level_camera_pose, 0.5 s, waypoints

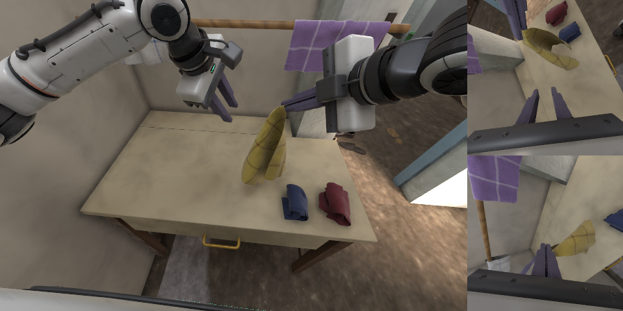R 125 225 347, -35 66 67, 11 74 -66, 2. L -10 267 391, 32 87 38, -33 47 -81, 33. Base. Head 6 49. Camera 1358, 0 75 66, 100 0 0
R531556337465566567511574434002 L497567348532587538467547419033 B500500500 E500500

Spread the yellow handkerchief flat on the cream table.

R531551340469569566541572444000 L497568346536583542466553422036
